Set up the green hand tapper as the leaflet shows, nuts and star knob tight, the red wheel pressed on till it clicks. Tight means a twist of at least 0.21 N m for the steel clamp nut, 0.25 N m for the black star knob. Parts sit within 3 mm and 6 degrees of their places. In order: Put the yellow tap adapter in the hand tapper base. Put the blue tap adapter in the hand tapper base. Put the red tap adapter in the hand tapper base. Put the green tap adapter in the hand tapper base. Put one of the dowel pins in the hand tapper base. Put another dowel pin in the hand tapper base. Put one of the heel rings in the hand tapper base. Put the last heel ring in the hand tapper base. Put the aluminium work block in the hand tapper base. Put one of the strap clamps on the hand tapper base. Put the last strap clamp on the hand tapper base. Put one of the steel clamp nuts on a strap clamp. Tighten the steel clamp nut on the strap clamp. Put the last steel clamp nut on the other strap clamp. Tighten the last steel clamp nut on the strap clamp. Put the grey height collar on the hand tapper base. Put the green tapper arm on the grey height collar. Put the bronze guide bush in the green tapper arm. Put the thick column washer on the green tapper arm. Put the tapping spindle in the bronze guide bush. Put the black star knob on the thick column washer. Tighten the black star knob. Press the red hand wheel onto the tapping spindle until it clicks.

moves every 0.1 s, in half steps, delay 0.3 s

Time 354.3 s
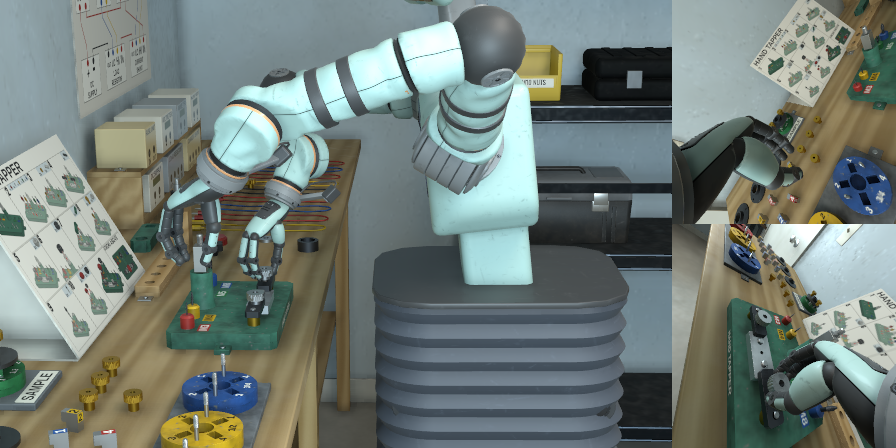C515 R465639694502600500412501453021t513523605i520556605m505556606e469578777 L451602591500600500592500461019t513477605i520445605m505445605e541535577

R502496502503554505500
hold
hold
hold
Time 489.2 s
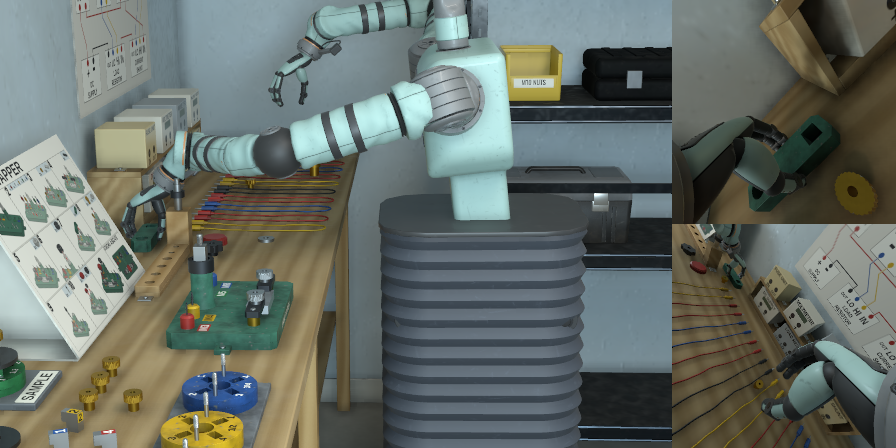C515 R467602917500600500404500471038t513514604i520565606m505565606e562551930 L398651799500600499600500497034t513485605i520438606m506438605e470598742

L502416498500480498500
L503404496500474498500
L508398489498472498500
L516404466498470498500e492450490
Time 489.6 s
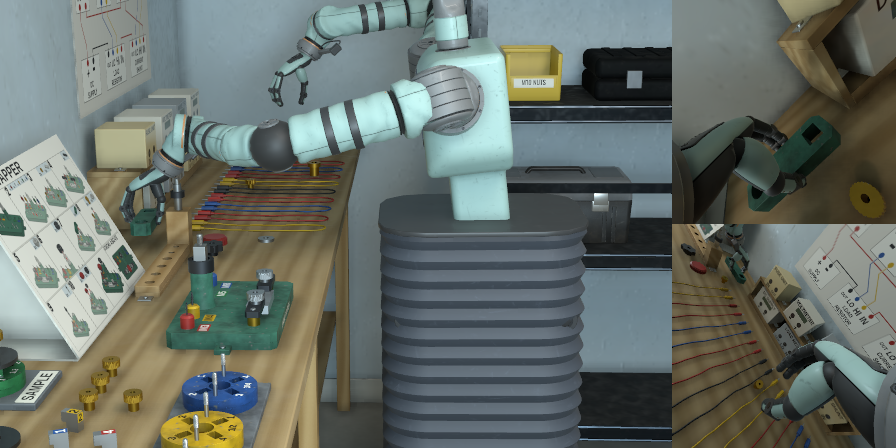C515 R467602917500600500404500471038t513514604i520565606m505565606e562551930 L398639799500600500600500504034t513485605i520438606m506438605e468592741

L525418442498470498500e495456462
L535442421498470498500e500472443
L540462408498470498500e507482430
L541478402498470498500e512484427
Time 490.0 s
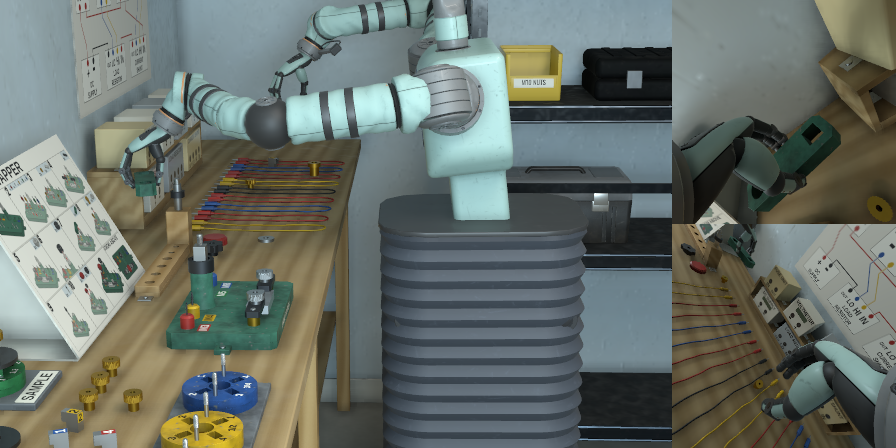C515 R467602917500600500404500471038t513514604i520565606m505565606e562552930 L400619795501600500597499525034t513485605i520438606m506438605e467582738

L543486402498470498500
L543490402499470496500
L543492402499468496500
L543490402499468496500
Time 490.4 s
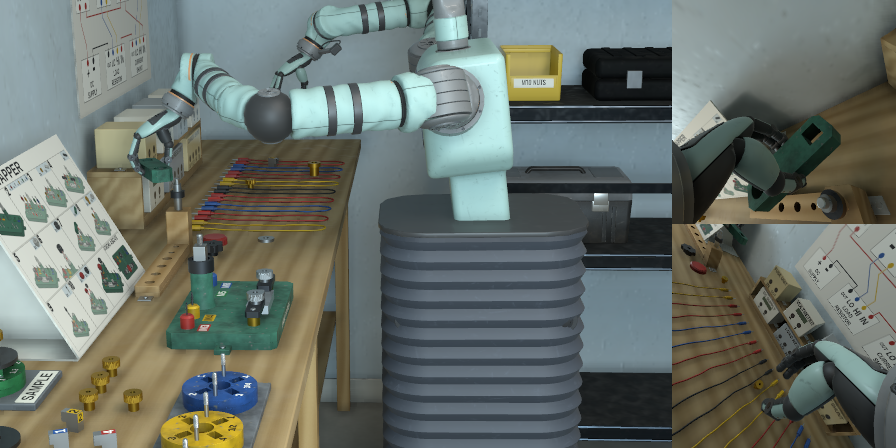C515 R467602916500600500404500470038t513514604i520565606m505565606e562551930 L409612775501600500589499546034t513485605i520438606m506438605e470578720

L543490400497470495500
L543490400496470497500
L543490400498470498500
L543490400499468496500
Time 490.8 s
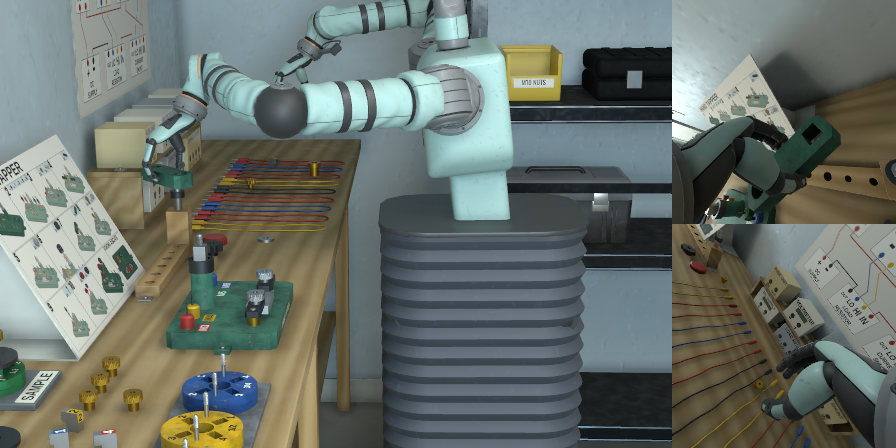C515 R467602917500600500404500471038t513514604i520565606m505565606e562551930 L418611754503600500576498566034t513485605i520438606m506438605e477572704

L543490400499468496500e546478448
L543490402498470498500e550484448
L543492402496470497500
L543492400497470495500
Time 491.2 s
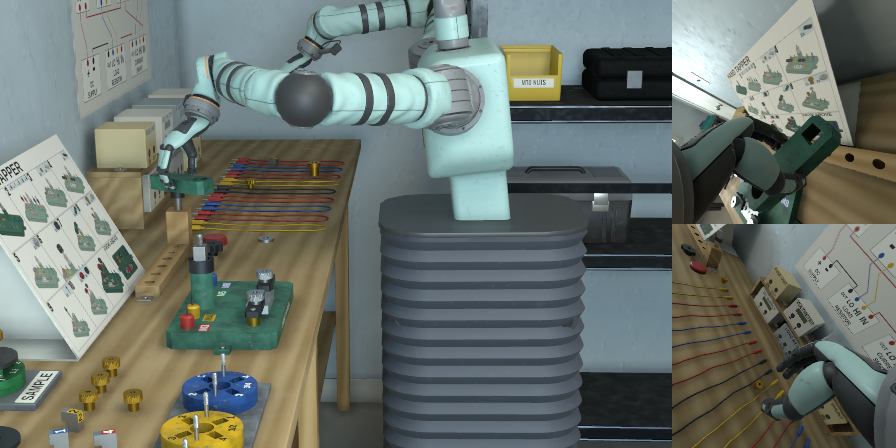C515 R467602916500600500404500471038t513514604i520565606m505565606e562551930 L427610735504600500561498579034t513485605i520438606m506438605e485567694

L541490402498470498500
L543492402498468498500
L543492402496468497500
L542494408496472497500
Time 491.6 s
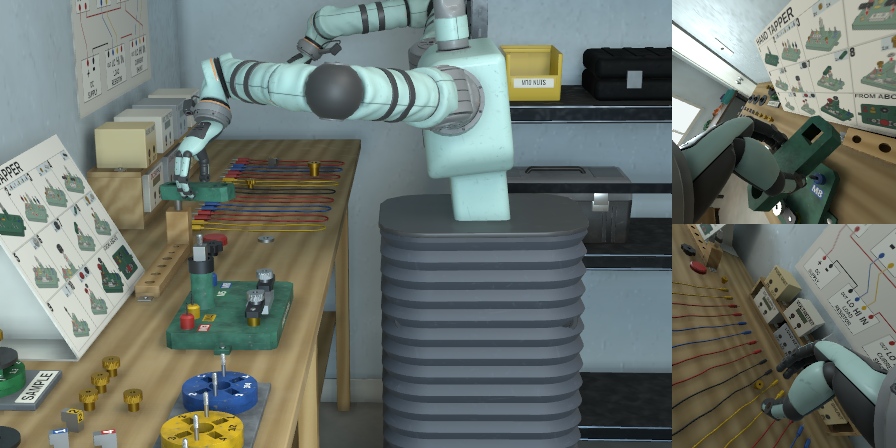C515 R467602916500600500404500471038t513514604i520565606m505565606e562551930 L438609711506600500539498592034t513485605i520438606m506438605e501562680

L538500416496474497500
L531508431498478498500t503475493i498513497
L522512449498484500500
L514512470498490500500
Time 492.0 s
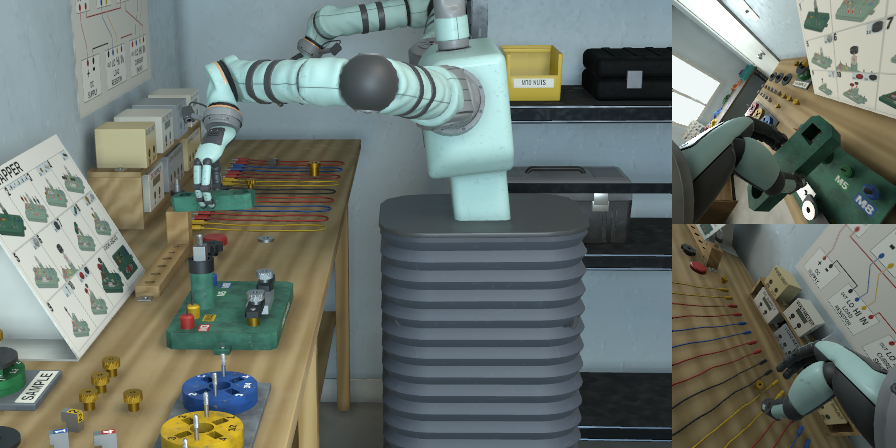C515 R467602916500600500404500470038t513514604i520565606m505565606e562551930 L447608691507600500517499598034t513485605i520438606m506438605e513559675

L508510487
L505506497
hold
hold
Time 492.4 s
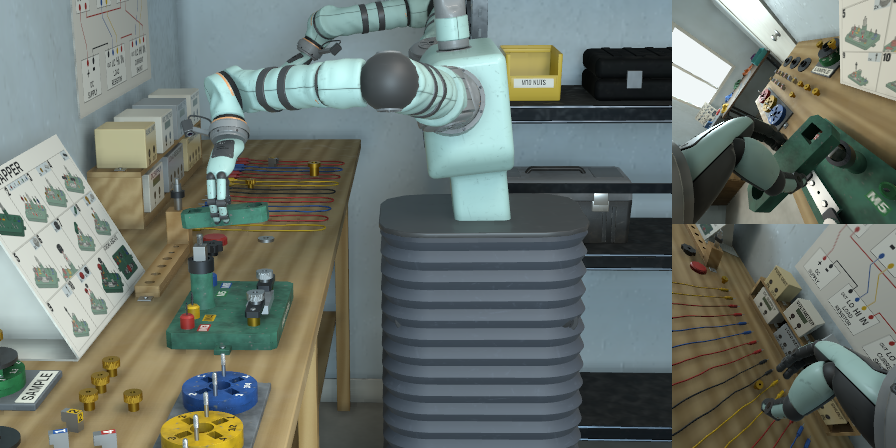C515 R467602916500600500404500471038t513514604i520565606m505565606e562551930 L451612681508600500507499600034t514485605i520438606m506438605e517559673

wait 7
L502494502
hold
hold
L504496501t501475493m499512496
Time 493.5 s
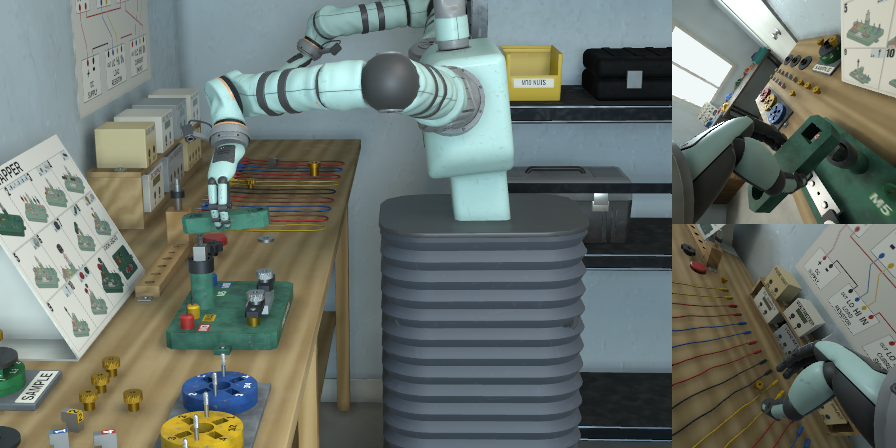C515 R467602916500600500404500471038t513514604i520565606m505565606e562551930 L451613681508600500507500600034t514485605i520438606m506438605e517559673

L504498501
L504512499499502504500
L505524497501506506500
L505524497
L504518499
